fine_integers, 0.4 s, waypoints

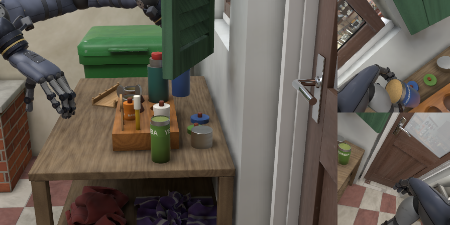R 500 -200 973, 0 0 -100, 100 -1 0, 87, tips 16 -4 125, 21 97 125, 4 98 125, -12 98 121, -28 98 106. L 645 392 948, 0 1 -100, -97 -26 0, 55, tips 15 -11 124, 24 -81 126, 6 -81 126, -10 -42 56, -22 -42 51. Base. Camera 1026 -1064 1321, -26 90 -35, 96 28 -1
50024,-19969,97264,-22255,-22125,-41,8659,1555,-430,12450,2109,9694,12549,363,9764,12533,-1210,9807,12128,-2775,9788,10573,64468,39151,94774,-24887,19045,65,5480,1544,-1138,12448,2423,-8089,12562,606,-8147,12565,-997,-4240,5596,-2193,-4210,5101,0,0,0

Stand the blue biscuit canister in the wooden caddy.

50004,-19987,97263,-22226,-22147,-74,8670,1533,-459,12462,2107,9696,12547,368,9861,12528,-1208,9822,12126,-2775,9848,10531,61032,36177,94916,-19980,24242,-11,4030,1613,-3313,12140,2292,-6902,12444,606,-6965,12338,-1008,-4260,5582,-2141,-4169,5128,0,0,-1
